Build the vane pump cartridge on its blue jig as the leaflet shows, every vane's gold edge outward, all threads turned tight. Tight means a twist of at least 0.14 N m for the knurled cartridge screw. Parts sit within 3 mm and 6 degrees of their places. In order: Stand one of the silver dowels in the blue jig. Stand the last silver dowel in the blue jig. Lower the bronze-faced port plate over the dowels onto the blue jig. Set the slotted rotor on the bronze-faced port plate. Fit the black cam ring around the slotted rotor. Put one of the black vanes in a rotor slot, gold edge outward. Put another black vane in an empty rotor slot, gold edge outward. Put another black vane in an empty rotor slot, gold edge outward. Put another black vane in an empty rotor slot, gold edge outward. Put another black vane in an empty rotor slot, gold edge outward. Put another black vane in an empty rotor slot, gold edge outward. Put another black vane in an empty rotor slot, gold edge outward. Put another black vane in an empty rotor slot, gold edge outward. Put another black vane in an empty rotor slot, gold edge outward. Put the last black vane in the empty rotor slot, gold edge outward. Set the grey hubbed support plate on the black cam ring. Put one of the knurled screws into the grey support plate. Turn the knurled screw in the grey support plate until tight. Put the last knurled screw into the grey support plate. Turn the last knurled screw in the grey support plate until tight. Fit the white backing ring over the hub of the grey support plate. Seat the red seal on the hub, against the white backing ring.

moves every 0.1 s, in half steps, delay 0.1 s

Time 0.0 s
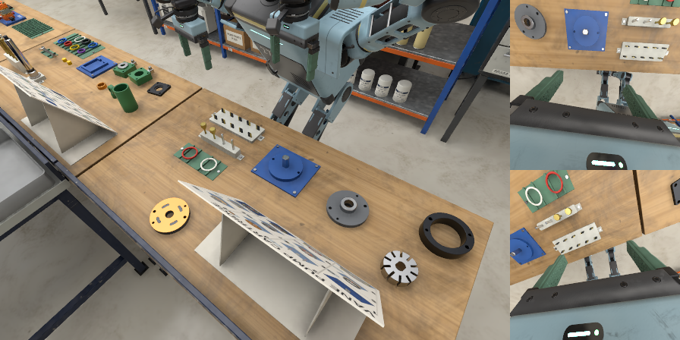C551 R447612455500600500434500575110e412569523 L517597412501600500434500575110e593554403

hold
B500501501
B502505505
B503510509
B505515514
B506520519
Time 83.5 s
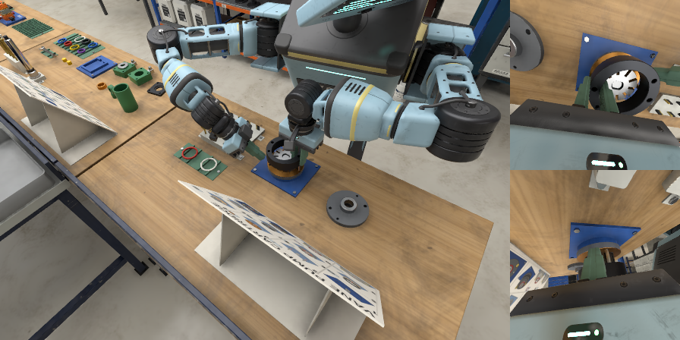C551 R495660393565575487520499598000e421603466 L521654381499600501421499562018e589592345

L501496502503498503500
hold
L501496502501498502500
hold
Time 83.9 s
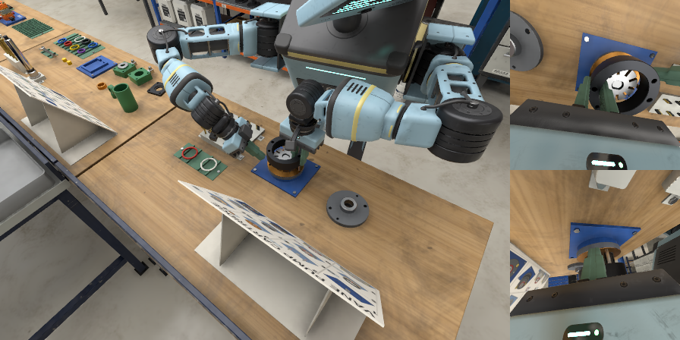C551 R495660393565575487520500598000e421603466 L521654382498600501421498561018e589592345

L503496503
hold
L505498503
L506498500
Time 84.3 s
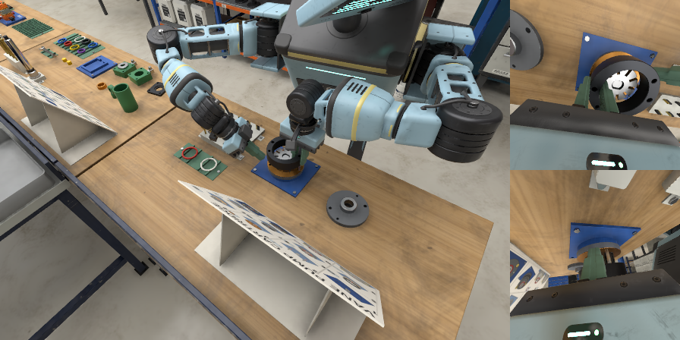C551 R495660393565575487520499598000e421603466 L522654382498600501421498561018e589592345

L507496499
hold
L504496499
L502496499501500502500
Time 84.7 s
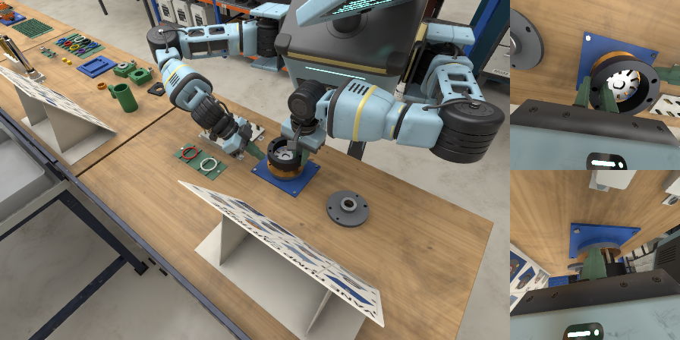C551 R495660393565575487520499598000e421603466 L522654382498600501421498561018e590592344

L500498500501498502500
L500498500501496502500
L500496500503496503500
hold
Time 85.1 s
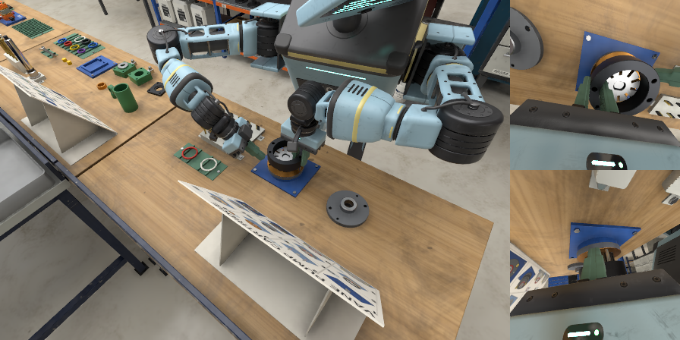C551 R495660393565575487520499598000e421603466 L522655382498600501420498560018e590593344

L500496500
hold
L497496500
L497496500501500504500
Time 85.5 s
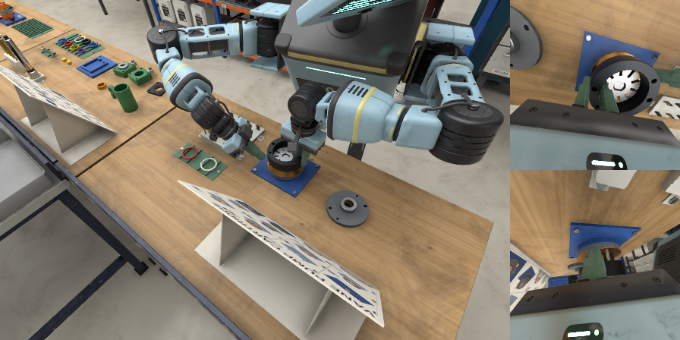C551 R495660393565575487520500598000e421603466 L522655382498600501420497559018e590593344

L497496500
L500496500
L498498501503500503500
hold
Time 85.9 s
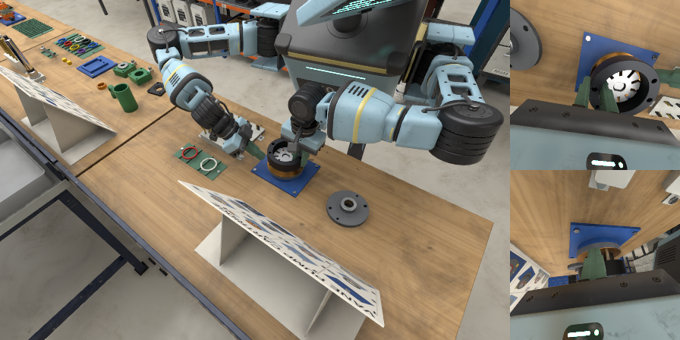C551 R495660393565575487520500598000e421603466 L522656382497600501420497560018e590593344

L498500501
hold
L498498501503500503500
hold
L501496502503500503500
L500494500
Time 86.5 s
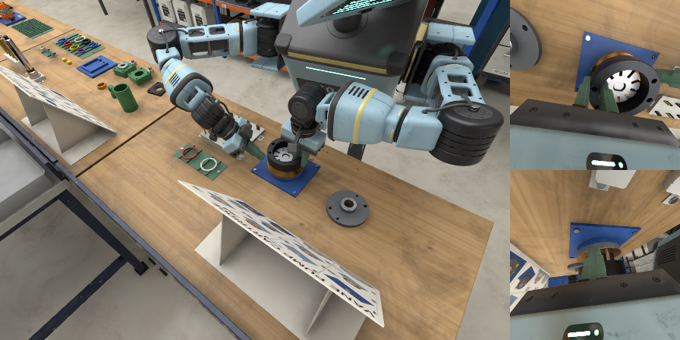C551 R495660393565575487520499598000e421603466 L522656382497600502420497560018e590594344

hold
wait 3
R504500499
R509502498 L500500500500500500512
R512502498
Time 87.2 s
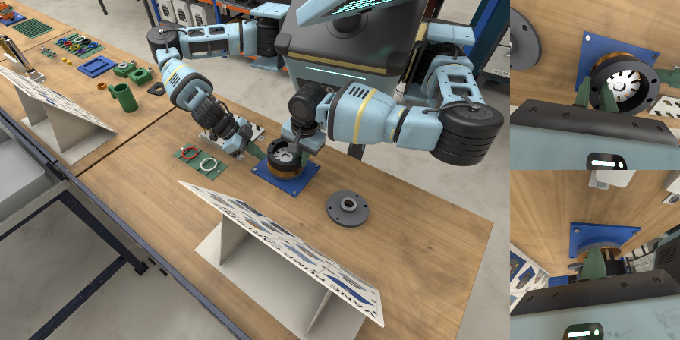C551 R496660393565575487520500598000e421603466 L522656382497600502420497560018e590594344

R510502499
R510500499
R509500498 L500498500
R509500498 L501486502
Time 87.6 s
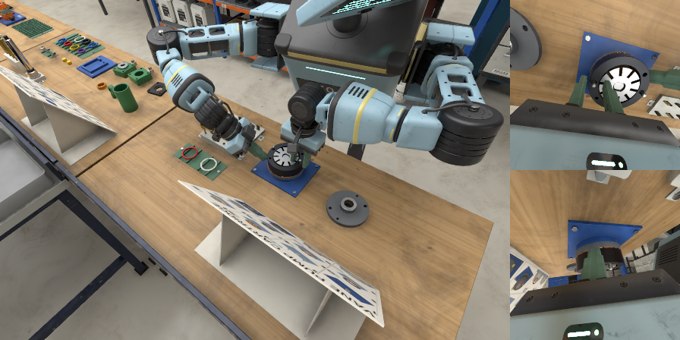C551 R497661393565575487520499598000e422603464 L522656382497600502420497560030e590594344

L504470499
L512454490499498498500
L523446475499494498536
R509504498 L545466454499486498500
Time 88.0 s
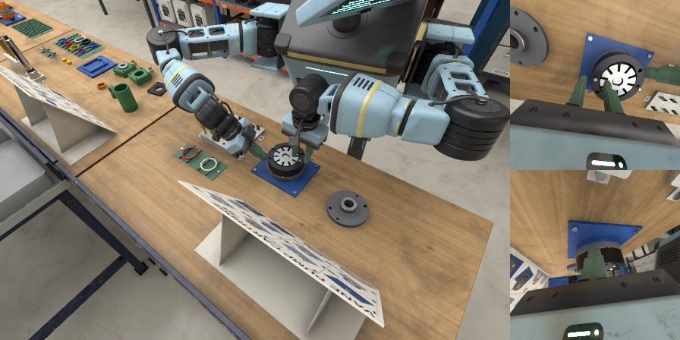C551 R497661393565575487520500598000e422603464 L523649381497600502419497559030e592591344

R509510498 L564494436499482498500
R507514499 L573514428500480497500e588508484
R507514499 L574522427500480497500e592510488
R504510499 L573526428499480498500
